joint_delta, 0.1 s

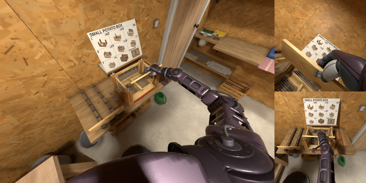R joints 38 53 -48 87 122 -22 -58, 584 -183 296, 41 46 -78, 62 49 61, 6, tips 13 30 104, 18 49 106, 3 47 105, -11 46 102, -23 43 92. Torso joints 924. Base. Head -11 54. Camera 123 -18 755, 57 -11 -81, -20 -98 0

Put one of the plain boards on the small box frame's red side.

R478483529483515483461494t498533482i498477488m501492496r500499500l501499500 B500500500
